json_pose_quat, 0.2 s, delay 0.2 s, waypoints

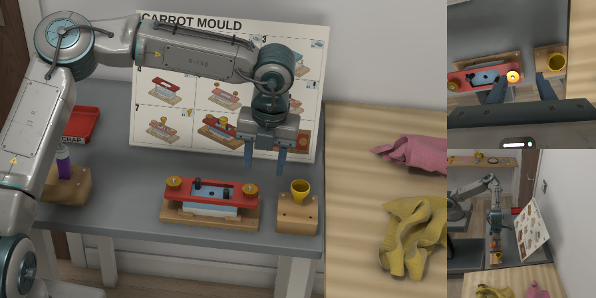R 444 -364 128, -2 0 -100, -1 -100 0, 50. Base. Camera -459 -434 982, 73 12 -67, 19 -98 3
{"arm": {"position": [0.444, -0.364, 0.128], "rotation": [0.000, -1.000, 0.007, 0.010], "gripper": 0.050}, "base": [0.000, 0.000, 0.000]}

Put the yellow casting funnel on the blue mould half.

{"arm": {"position": [0.451, -0.434, 0.126], "rotation": [-0.007, -0.999, -0.037, 0.008]}, "base": [0.000, 0.000, 0.001]}
